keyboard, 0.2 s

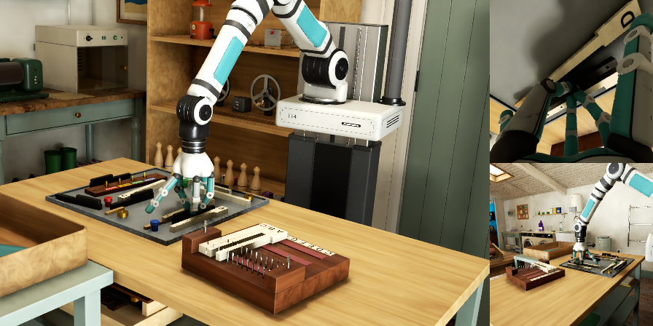R -107 519 1440, 0 100 0, 78 0 -62, 8, tips 0 -12 146, 110 -35 132, 7 10 146, -7 10 146, -112 -36 130. Base. Camera 1358, 1 26 96, 100 -5 0

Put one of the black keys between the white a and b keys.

> r7 z2 thumb 0 8 -8 index -6 2 5 middle -4 -6 -6 ring 3 -5 -5 little 3 1 3
